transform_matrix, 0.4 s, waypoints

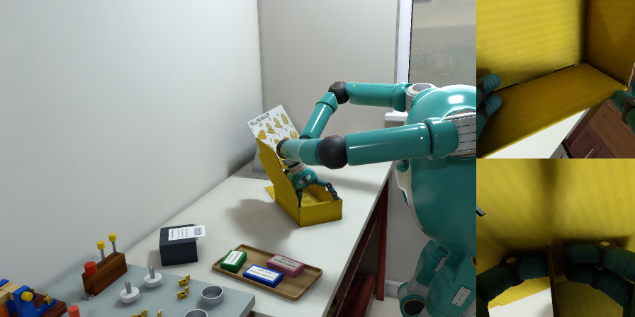R 533 -171 0, 30 9 -95, -3 100 8, 12, tips 0 -14 125, 12 16 125, -12 15 130. L 407 -6 62, -45 2 -89, -87 -25 43, 110, tips 0 65 144, 12 -61 147, -12 -63 146. Base. Camera 393 1382 693, 20 -93 -30, -98 -18 -7
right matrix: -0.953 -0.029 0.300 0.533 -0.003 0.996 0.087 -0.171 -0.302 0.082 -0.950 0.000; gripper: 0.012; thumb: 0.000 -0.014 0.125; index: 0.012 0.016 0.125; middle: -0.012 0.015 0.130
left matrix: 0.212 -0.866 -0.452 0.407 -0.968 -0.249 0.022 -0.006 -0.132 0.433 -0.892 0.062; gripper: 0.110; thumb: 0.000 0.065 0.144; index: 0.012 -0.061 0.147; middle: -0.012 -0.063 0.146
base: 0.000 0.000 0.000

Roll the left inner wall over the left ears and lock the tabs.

right matrix: -0.955 -0.026 0.295 0.532 -0.003 0.997 0.078 -0.174 -0.296 0.074 -0.952 -0.017; gripper: 0.019; thumb: 0.000 -0.017 0.129; index: 0.012 0.019 0.130
left matrix: 0.248 -0.880 -0.406 0.407 -0.958 -0.286 0.034 -0.003 -0.146 0.380 -0.913 0.045; gripper: 0.093; thumb: 0.000 0.054 0.147; index: 0.012 -0.054 0.147; middle: -0.012 -0.056 0.148
